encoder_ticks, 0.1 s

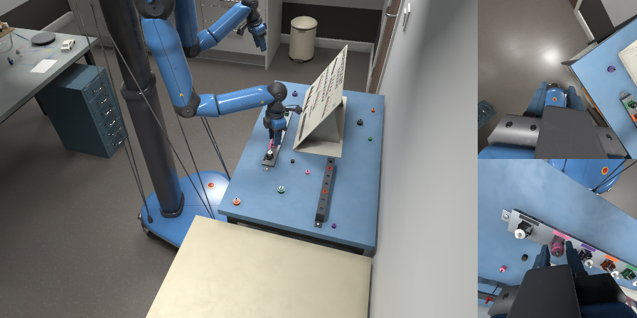R joints -10 0 97 0 -97 169, 431 -151 105, 0 0 -100, -37 93 0, 33. L joints 29 -8 127 0 -105 0, 377 378 229, 22 12 -97, 48 -88 0, 40. Torso joints 823. Base. Camera 370 -1219 1067, -6 70 -71, 100 4 -4
1929,2048,3156,2046,940,3968,33,2375,1960,3492,2049,855,2046,40,823,0,0,2048

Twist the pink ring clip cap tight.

1929,2048,3155,2046,941,3831,33,2375,1961,3492,2049,855,2046,40,823,0,0,2048
